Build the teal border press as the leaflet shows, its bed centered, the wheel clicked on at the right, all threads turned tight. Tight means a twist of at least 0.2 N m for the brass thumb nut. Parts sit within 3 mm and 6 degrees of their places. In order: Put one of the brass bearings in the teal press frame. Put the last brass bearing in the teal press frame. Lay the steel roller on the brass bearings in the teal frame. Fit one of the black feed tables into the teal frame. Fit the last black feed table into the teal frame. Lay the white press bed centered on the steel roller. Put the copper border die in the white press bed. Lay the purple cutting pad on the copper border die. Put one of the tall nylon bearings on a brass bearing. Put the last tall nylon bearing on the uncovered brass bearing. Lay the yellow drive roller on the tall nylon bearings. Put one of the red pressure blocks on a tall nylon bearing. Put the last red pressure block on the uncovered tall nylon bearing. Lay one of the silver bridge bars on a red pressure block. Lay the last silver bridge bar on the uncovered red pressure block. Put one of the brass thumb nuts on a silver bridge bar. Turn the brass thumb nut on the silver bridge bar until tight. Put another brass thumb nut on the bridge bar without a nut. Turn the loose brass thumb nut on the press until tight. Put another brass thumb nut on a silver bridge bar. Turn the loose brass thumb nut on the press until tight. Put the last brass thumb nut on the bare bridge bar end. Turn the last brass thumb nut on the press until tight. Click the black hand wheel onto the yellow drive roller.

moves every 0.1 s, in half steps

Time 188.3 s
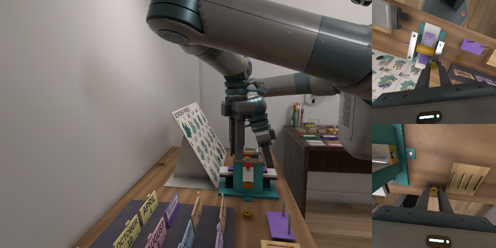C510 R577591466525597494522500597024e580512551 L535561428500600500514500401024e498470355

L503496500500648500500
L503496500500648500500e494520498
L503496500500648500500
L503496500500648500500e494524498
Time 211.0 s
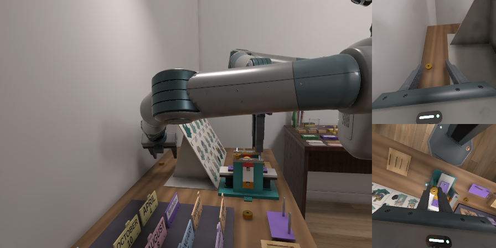C510 R556561445500600500490500400023e561479528 L472580498505565576600500493076e494508370

R501498498500648500500
R501498498500648500500e505476496
R501498498500646500500
R501498498500640500500
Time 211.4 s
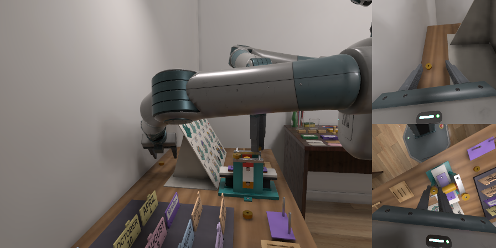C510 R556561445500600500420500440023e562475527 L472580498505565576600500493076e494508370

R503498500500602500500
hold
hold
hold
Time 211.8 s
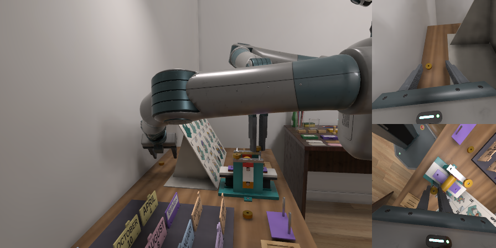C510 R556561445500600500405500470023e562473526 L472580498505565576600500493076e494508370

hold
hold
R503496500500454500510
R503496500500408500507e500514507
R501498498500372500500
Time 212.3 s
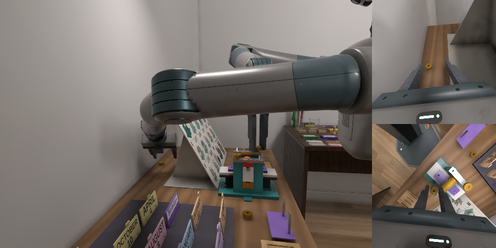C510 R556561445500600500412500452030e562474526 L472580498505565576600500493076e494508370

R500500500500358500500
R500500500500354500500
R502498501499352502500e500526510
R503498500499352502500
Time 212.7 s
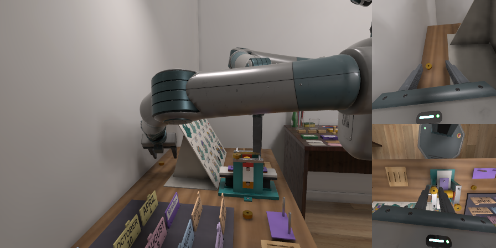C510 R556561445500600500464500407030e561478527 L472580498505565576600500493076e494508370

R503498500499352502500
R503500500500352500500
R503500500500352500500e498524506
R501500498500354500500
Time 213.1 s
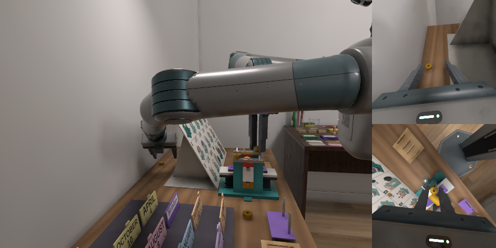C510 R556561445500600500554500416030e561482528 L472580498505565576600500493076e494508370

R501498498500354500500
R503498500500352500500
R503498500500352500500e499522504
R503498500500352500500
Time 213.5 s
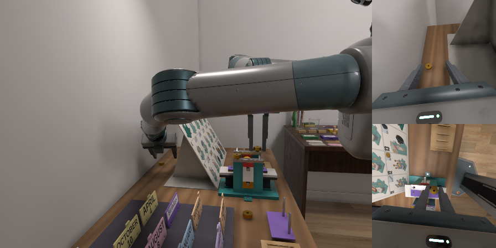C510 R556561445500600500596500473030e560485529 L472580498505565576600500493076e494508370

R503498500500352500500
R503498500500352500500
R503500500500352500500e498524503
R502500501500352500500
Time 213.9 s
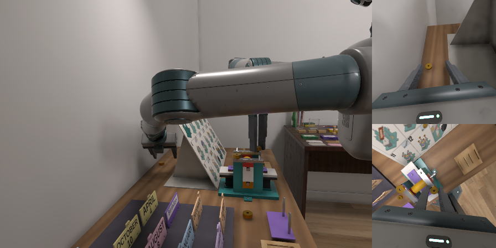C510 R556561445500600500585500553030e560489529 L472580498505565576600500493076e494508370

R503498500500352500500
R501498498500352500500e499516502
R501498498500352500500
R501500498500354500500
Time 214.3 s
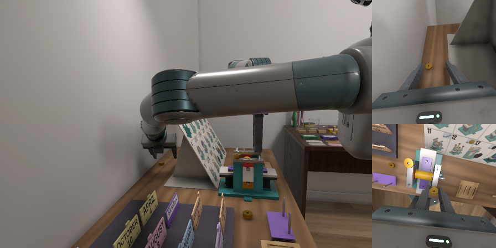C510 R556561445501600500507500600030e560492529 L472580498505565576600500493076e494508370

R503500500500354500500
R503498500499352502500e500520503
R502498501499352502500
R503498500500352500500
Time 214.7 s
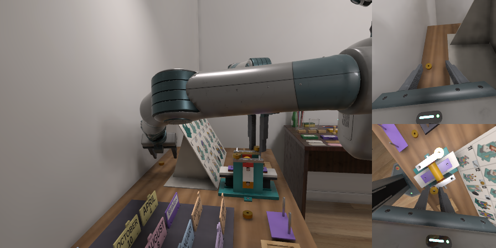C510 R556561445501600500439500579030e559495529 L472580498505565576600500493076e494508370

R503500500502368501500
R501498498502444501500e498506499
R501498498500534500470
R503498500500604500500
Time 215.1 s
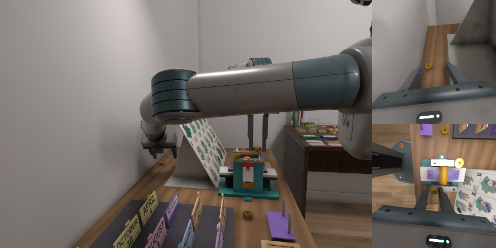C510 R556561445500600500407500538024e559496528 L472580498505565576600500493076e494508370

R503498500500634500500e505482506
R503498500500644500500
R503498500500646500500
R503498500500648500500
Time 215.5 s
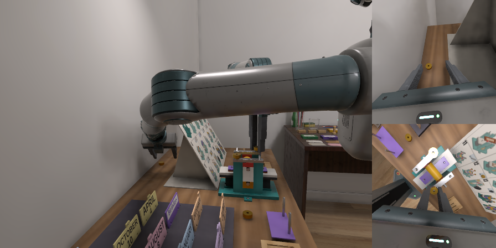C510 R556561445500600500460500592024e559493529 L472580498505565576600500493076e494508370

R503498500500648500500
R503498500500648500500e505482503
R503498500500648500500
R503498500500648500500
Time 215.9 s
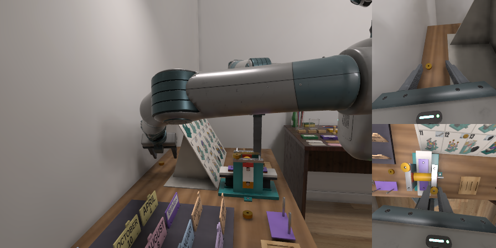C510 R556561445500600500531500595023e560490529 L472580498505565576600500493076e494508370

R503498500500648500500
R503498500500648500500e505482503
R503498500500648500500
R501498498500648500500
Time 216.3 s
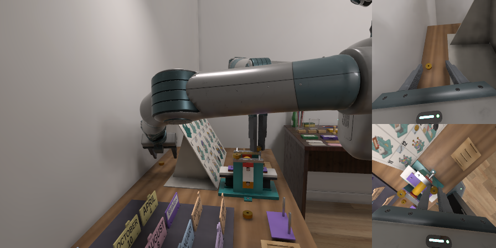C510 R556561445500600500591500541023e560487529 L472580498505565576600500493076e494508370

R501498498500648500500e504480501
R501498498500648500500
R501498498500648500500
R501498498500648500500
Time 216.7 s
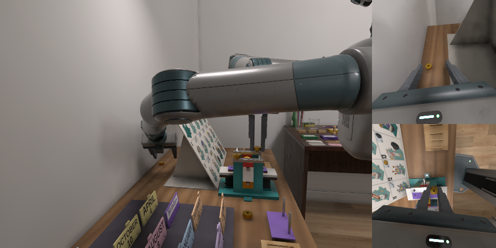C510 R556561445500600500587500450023e561484529 L472580498505565576600500493076e494508370

R501498498500648500500e504478498
R501498498500648500500
R501498498500648500500
R501498498500648500500
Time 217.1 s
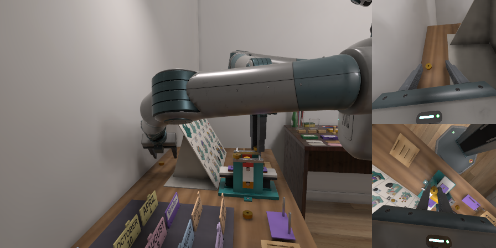C510 R556561445500600500532500405023e561480528 L472580498505565576600500493076e494508370

R501498498500648500500e504476498
R501498498500648500500
R501498498500648500500
R501498498500648500500
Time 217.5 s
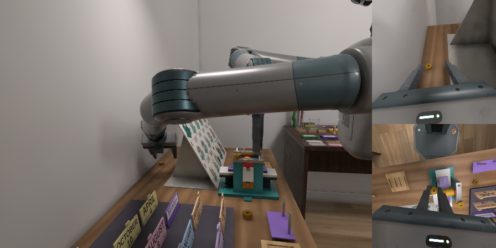C510 R556561445500600500442500418023e562476527 L472580498505565576600500493076e494508370

R501498498500640500500e505476496
R501498498500602500500
hold
hold
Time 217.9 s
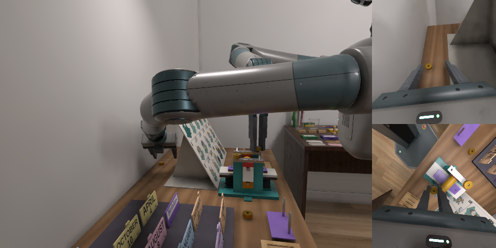C510 R556561445500600500406500466023e562473526 L472580498505565576600500493076e494508370

hold
hold
hold
R503496500500454500510
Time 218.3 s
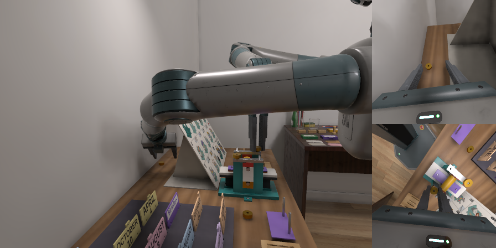C510 R556561445500600500404500471023e562473526 L472580498505565576600500493076e494508370

R503496500500408500507
R502498501500370500500
R503500500500358500500e498528510
R502500501500354500500
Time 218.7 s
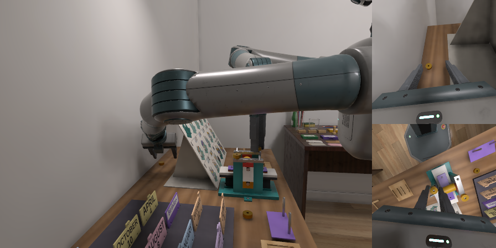C510 R556561445500600500437500422030e562476527 L472580498505565576600500493076e494508370

R503498500500352500500
R503498500500352500500e499524509
R501498498499352502500
R501500498499352502500
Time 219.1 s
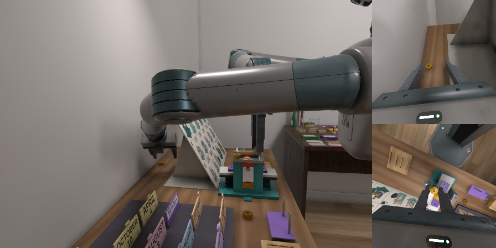C510 R556560445500600500515500401030e561480528 L472580498505565576600500493076e494508370

R503500500500352500500
R503500500500352500500e498524506
R503498500500354500500
R503498500500354500500
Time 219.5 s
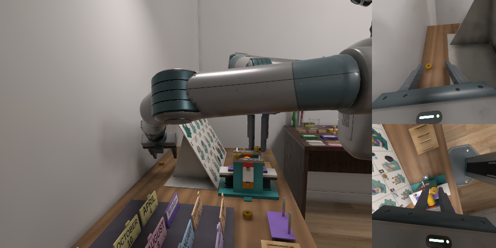C510 R556561445500600500583500445030e561483528 L472580498505565576600500493076e494508370

R503498500500352500500
R503498500500352500500e499522504
R503500500500352500500
R501500498500352500500
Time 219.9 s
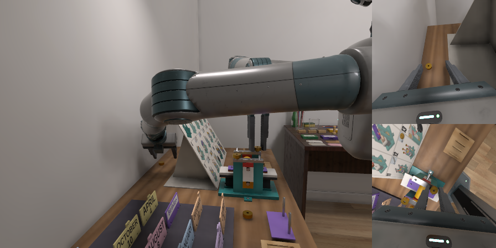C510 R556561445500600500599500514030e560487529 L472580498505565576600500493076e494508370

R501498498500352500500
R502498501500352500500e499520502
R503498500500352500500
R503498500500352500500
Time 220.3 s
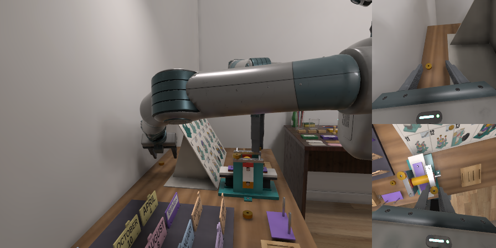C510 R556561445500600500556500583030e560490529 L472580498505565576600500493076e494508370

R503500500500352500500
R503500500500354500500e499520502
R501500498500354500500
R500498500500352503500
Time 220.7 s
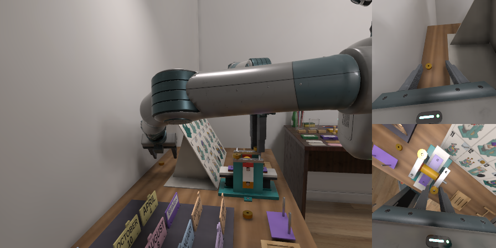C510 R556561445501600500477500597030e559494529 L472580498505565576600500493076e494508370

R500498500499352502500e502516501
R503498500500352500500
R503498500500368500500
R503498500500444500500
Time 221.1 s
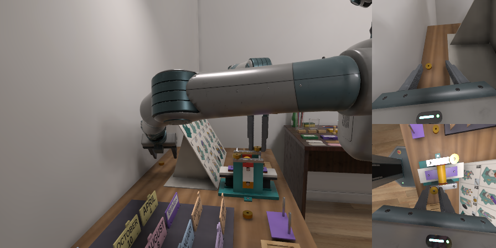C510 R556561445500600500408500540030e559496529 L472580498505565576600500493076e494508370

R503498500500534500470
R503500500502604501500e502484504
R503498500502634501500
R503498500502644501500
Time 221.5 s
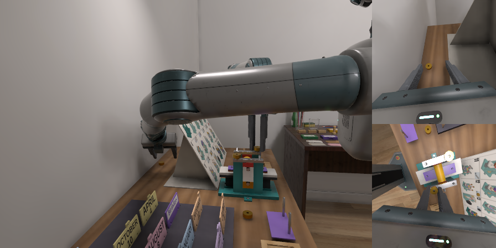C510 R556561445500600500421500561024e559495529 L472580498505565576600500493076e494508370

R503498500500646500500
R503498500500648500500
R503498500500648500500e505482503
R503498500500648500500
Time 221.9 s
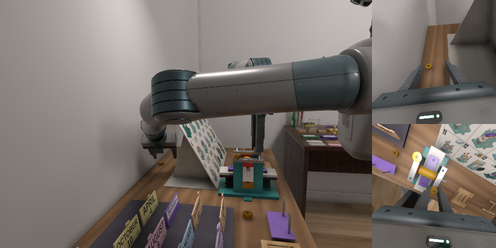C510 R556561445500600500501500600024e559492529 L472580498505565576600500493076e494508370

R503498500500648500500
R503498500500648500500
R503498500500648500500e505482503
R503498500500648500500
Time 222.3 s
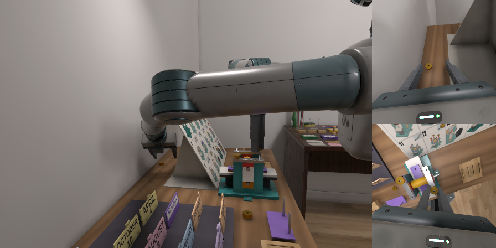C510 R556561445500600500567500574024e560489529 L472580498505565576600500493076e494508370

R503498500500648500500
R501498498500648500500
R501498498500648500500e504480501
R501498498500648500500
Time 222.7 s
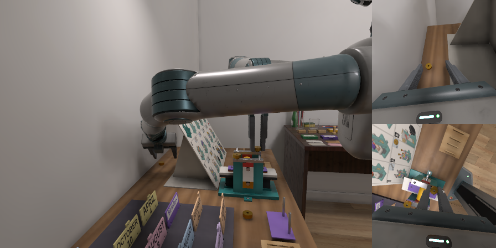C510 R556561445500600500599500490024e560486529 L472580498505565576600500493076e494508370

R501498498500648500500
R501498498500648500500
R501498498500648500500e504478498
R501498498500648500500
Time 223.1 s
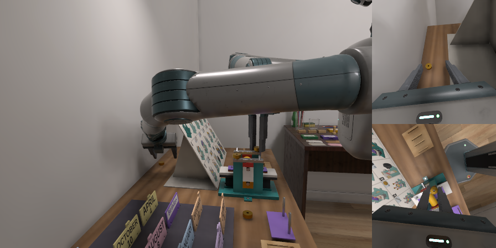C510 R556561445500600500559500419023e561483528 L472580498505565576600500493076e494508370

R503498500500648500500
R503498500500648500500e506476499
R503498500500648500500
R503498500500648500500
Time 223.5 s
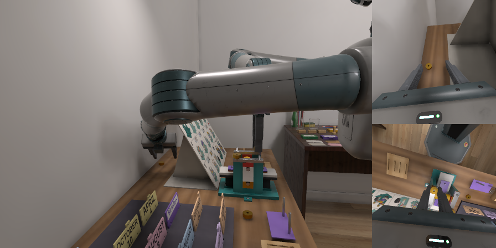C510 R556561445500600500480500402023e562478528 L472580498505565576600500493076e494508370

R503498500500648500500
R503498500500648500500e505474493
R503498500500640500500
R503498500500602500500
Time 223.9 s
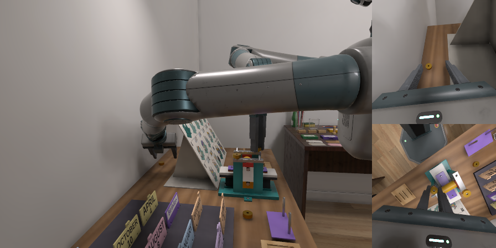C510 R556561445500600500420500440023e562474527 L472580498505565576600500493076e494508370

hold
hold
hold
hold
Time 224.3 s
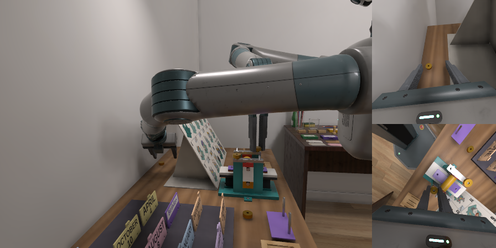C510 R556561445500600500405500470023e562473526 L472580498505565576600500493076e494508370

hold
R501496498500456500510
R501496498500410500507
R503498500500374500500
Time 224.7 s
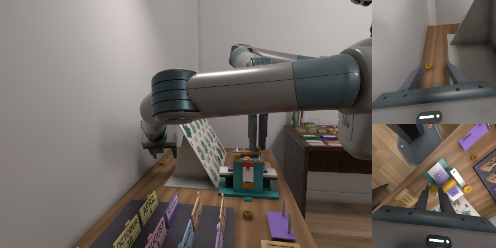C510 R556560445500600500417500445030e562474527 L472580498505565576600500493076e494508370

R503500500500360500500e497528508
R503500500500356500500
R501498498500354500500
R501498498500354500500
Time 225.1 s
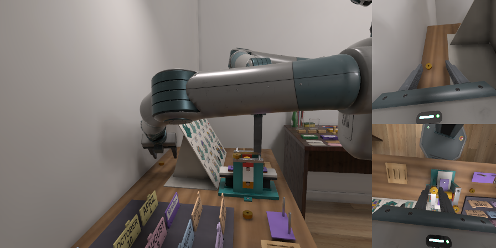C510 R556561445500600500482500402030e561478527 L472580498505565576600500493076e494508370

R503498500500354500500e498524506
R503500500500356500500
R503498500500356500500
R503498500500356500500e498524506
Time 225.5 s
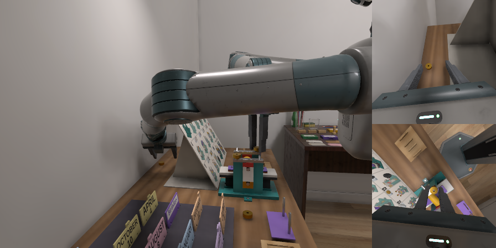C510 R556561445500600500551500414030e561482528 L472580498505565576600500493076e494508370

R503498500500354500500
R503500500500354500500
R501500498500354500500e498524506
R501500498500356500500
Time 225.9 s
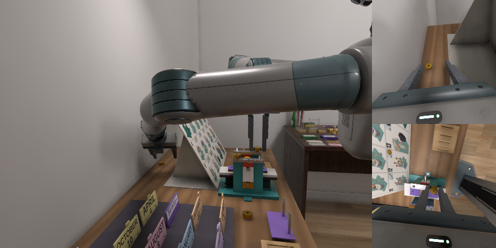C510 R556561445500600500599500489030e560486528 L472580498505565576600500493076e494508370

R503498500500356500500
R503498500500356500500e499522504
R503498500500354500500
R502498501500354500500
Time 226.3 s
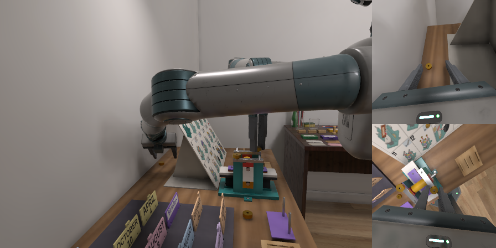C510 R556561445500600500576500565030e560489529 L472580498505565576600500493076e494508370

R503500500500354500500e499522504
R503498500500356500500
R502498501500356500500
R501498498500354500500e499520502
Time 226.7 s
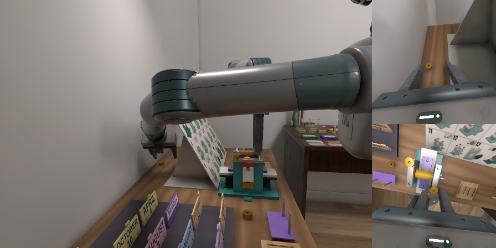C510 R556560445500600500515500599030e560492529 L472580498505565576600500493076e494508370

R501500498500370500500
R501500498500444500500
R503498500500532500470
R503498500500598500500e505484503
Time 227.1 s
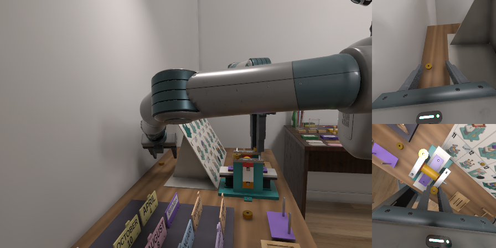C510 R556561445500600500480500598023e559494529 L472580498505565576600500493076e494508370

R503498500500628500500
R503498500500638500500
R503498500500642500500
R503498500500642500500
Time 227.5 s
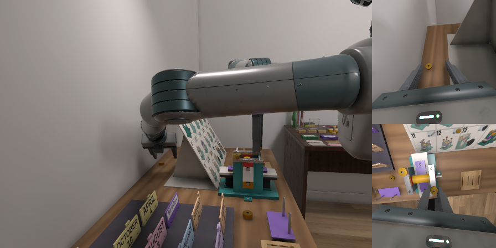C510 R556561445500600500545500589023e560491529 L472580498505565576600500493076e494508370

R503498500500642500500e504482501
R503498500500642500500
R503498500500642500500
R503498500500642500500
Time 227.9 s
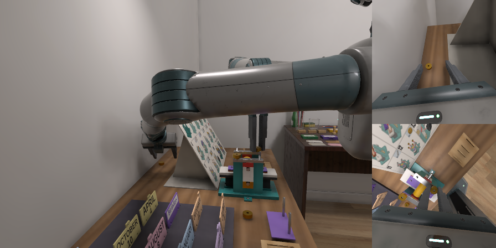C510 R556561445500600500598500520023e560488529 L472580498505565576600500493076e494508370

R501498498500642500500e503482500
R501498498500642500500
R501498498500642500500
R501498498500642500500e504478498
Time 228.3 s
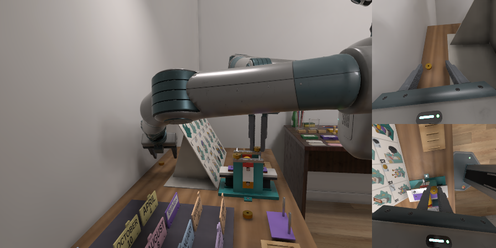C510 R556561445500600500583500444023e561484529 L472580498505565576600500493076e494508370

R501498498500642500500
R501498498500642500500
R501498498500642500500
R501498498500642500500e504478501
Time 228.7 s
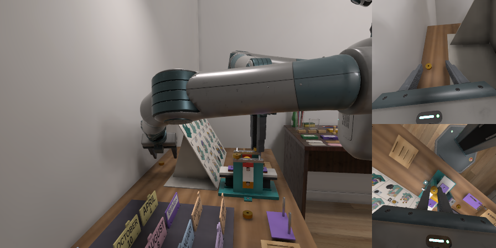C510 R556561445500600500519500402023e561481528 L472580498505565576600500493076e494508370

R501498498500636500500
R503498500500602500500
hold
hold
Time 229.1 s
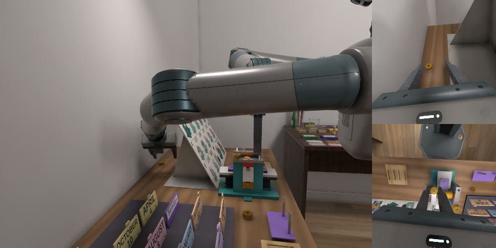C510 R556561445500600500469500405025e561478527 L472580498505565576600500493076e494508370

hold
hold
hold
R501498498500548500500
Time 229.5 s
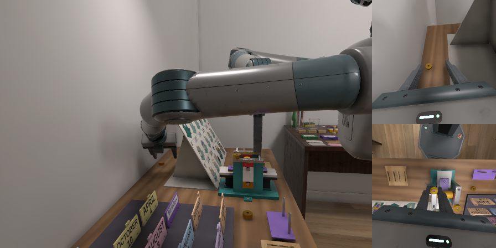C510 R556561445500600500465500406025e561478527 L472580498505565576600500493076e494508370

R501498498500588500500
R501498498500586500500
hold
hold
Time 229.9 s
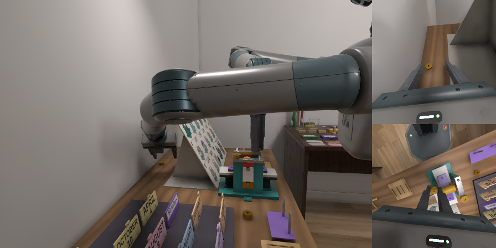C510 R556561445500600500432500427023e562477527 L472580498505565576600500493076e494508370

hold
R501498498500504500500
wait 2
R503498500500530500500e503492500
R503498500500552500500
